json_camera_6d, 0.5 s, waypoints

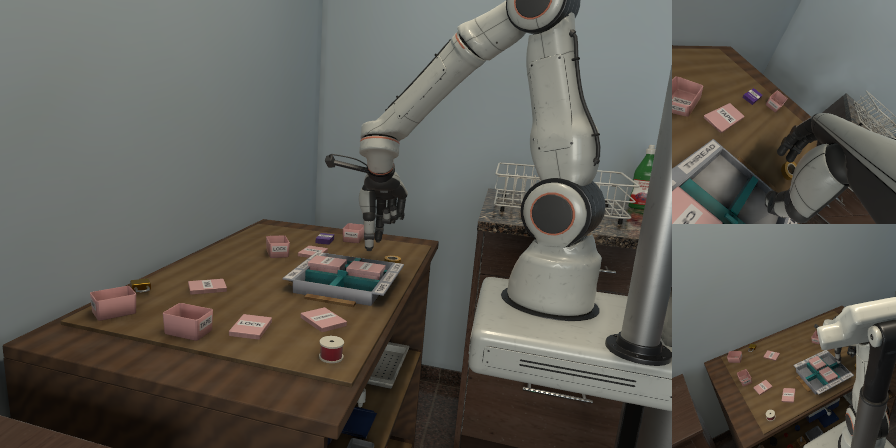R 91 36 1362, -4 97 23, 20 -22 96, 64, tips 21 24 177, 34 110 178, 9 109 178, -14 57 94, -30 55 85. Base. Camera 459, 4 -97 -25
{"arm": {"position": [0.091, 0.036, 1.362], "rotation": [-0.980, -0.087, 0.182, 0.197, -0.221, 0.955], "gripper": 0.064, "thumb": [0.021, 0.024, 0.177], "index": [0.034, 0.110, 0.178], "middle": [0.009, 0.109, 0.178], "ring": [-0.014, 0.057, 0.094], "little": [-0.030, 0.055, 0.085]}, "base": [0.000, 0.000, 0.000]}

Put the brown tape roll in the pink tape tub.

{"arm": {"position": [0.150, 0.031, 1.411], "rotation": [-0.989, -0.074, 0.128, 0.142, -0.239, 0.961], "gripper": 0.064, "thumb": [0.021, 0.024, 0.177], "index": [0.034, 0.110, 0.178], "middle": [0.009, 0.109, 0.178], "ring": [-0.014, 0.058, 0.093], "little": [-0.030, 0.055, 0.085]}, "base": [0.000, 0.000, 0.000]}
